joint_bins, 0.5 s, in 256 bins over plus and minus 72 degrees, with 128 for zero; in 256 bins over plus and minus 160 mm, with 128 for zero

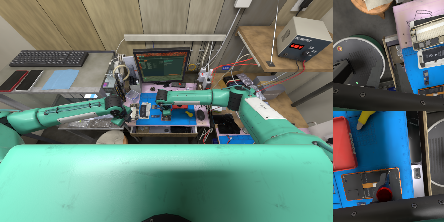R joints 61 14 -97 91 -122 90 -10, 493 -24 67, 3 -23 -97, -100 -3 -2, 6. L joints 51 57 -83 127 57 -82 -44, 394 239 134, 0 0 -100, 91 -42 0, 26. Torso joints 741. Base. Head 0 60. Camera 122 2 765, 50 0 -87, 0 -100 0

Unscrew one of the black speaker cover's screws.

114 132 153 120 138 132 213 0 128 128 128 128 128 128 128 60 128 128 128 128 128 128
